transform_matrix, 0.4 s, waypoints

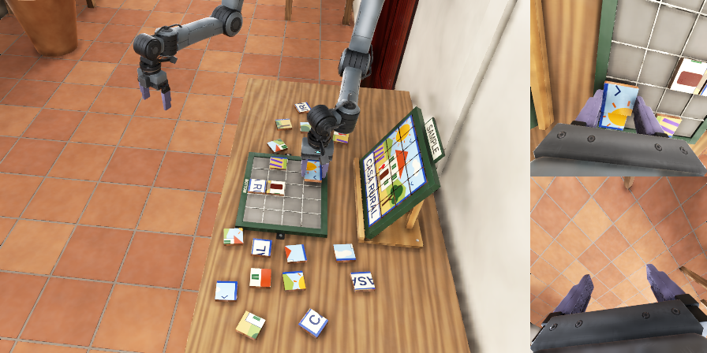R 540 -293 945, 0 0 -100, 0 100 0, 94. L 459 316 889, 0 0 -100, 51 -86 0, 54. Base. Camera 1394 754 1873, -59 -39 -71, -58 81 3
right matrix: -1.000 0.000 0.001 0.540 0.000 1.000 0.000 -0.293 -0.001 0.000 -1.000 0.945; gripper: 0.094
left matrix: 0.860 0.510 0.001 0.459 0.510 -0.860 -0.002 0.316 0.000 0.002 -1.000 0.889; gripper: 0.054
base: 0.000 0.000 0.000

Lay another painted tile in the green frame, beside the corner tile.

right matrix: -1.000 0.000 0.000 0.540 0.000 1.000 0.000 -0.293 0.000 0.000 -1.000 0.945
left matrix: 0.865 0.502 0.001 0.459 0.502 -0.865 -0.002 0.316 0.000 0.002 -1.000 0.887; gripper: 0.044
